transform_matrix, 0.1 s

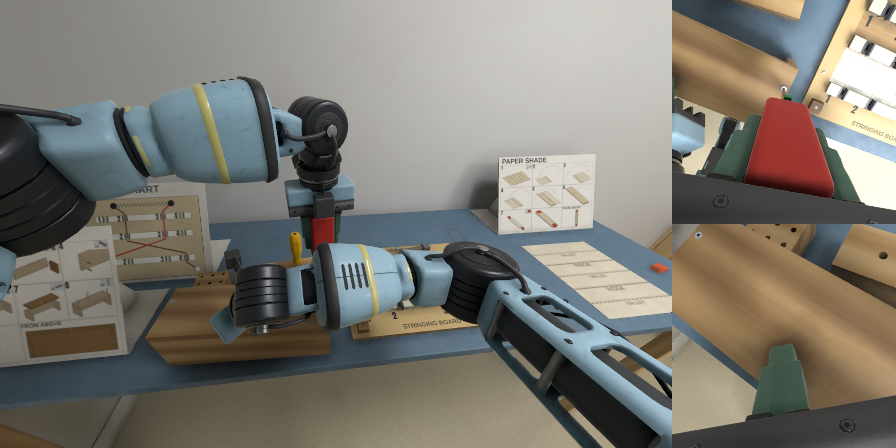R 443 157 133, 43 43 -80, 71 -70 1, 0. L 498 -16 275, 0 0 -100, 16 -99 0, 42. Base. Camera 153 -10 549, 82 -8 -57, -10 -99 0
right matrix: 0.556 0.713 0.428 0.443 0.571 -0.702 0.426 0.157 0.604 0.007 -0.797 0.133; gripper: 0.000
left matrix: 0.988 0.157 0.000 0.498 0.157 -0.988 0.003 -0.016 0.000 -0.003 -1.000 0.275; gripper: 0.042
base: 0.000 0.000 0.000

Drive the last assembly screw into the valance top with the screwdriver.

right matrix: 0.573 0.713 0.405 0.444 0.582 -0.701 0.411 0.158 0.577 0.000 -0.817 0.116
left matrix: 0.993 0.119 0.001 0.501 0.119 -0.993 0.001 -0.016 0.001 -0.001 -1.000 0.259; gripper: 0.032
